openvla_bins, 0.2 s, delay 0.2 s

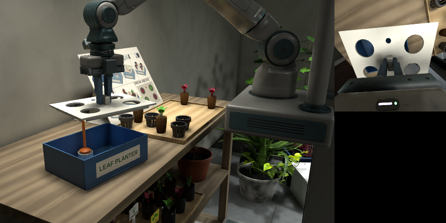R -176 -34 889, -2 96 28, 72 -18 67, 16. Base. Camera 404, 1 -96 -28

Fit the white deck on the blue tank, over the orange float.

125 135 123 128 120 126 22 128 128 128
